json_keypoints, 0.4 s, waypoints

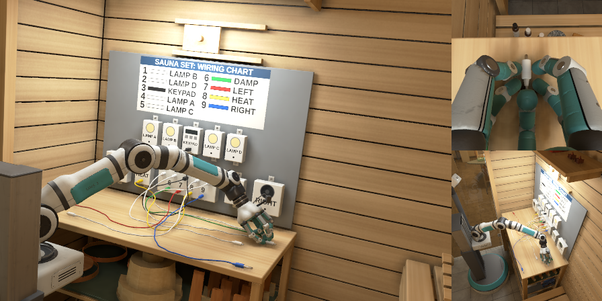R 662 -527 18, 0 -67 -74, -58 60 -54, 25, tips 0 -24 147, 24 -8 147, 10 13 147, 13 -17 93, -15 -5 147. Base. Camera -893 -927 609, 92 35 -17, 37 -92 11
{"arm": {"points": [662.2, -446.6, 107.1, 674.7, -540.7, 30.4, 648.5, -513.6, 6.0], "thumb": [0.0, -24.1, 146.7], "index": [23.9, -8.1, 147.0], "middle": [9.6, 13.2, 146.6], "ring": [12.6, -16.7, 93.5], "little": [-15.2, -4.9, 146.6]}, "base": [0.0, 0.0, 0.000]}

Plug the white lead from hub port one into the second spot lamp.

{"arm": {"points": [662.2, -446.5, 107.1, 672.0, -537.8, 27.8, 651.3, -516.4, 8.5], "thumb": [0.0, -25.0, 147.5], "index": [24.1, -7.8, 147.3], "middle": [1.0, 1.2, 141.9], "ring": [12.6, -16.6, 93.8], "little": [-1.3, -0.3, 141.8]}, "base": [0.1, 0.0, 0.000]}
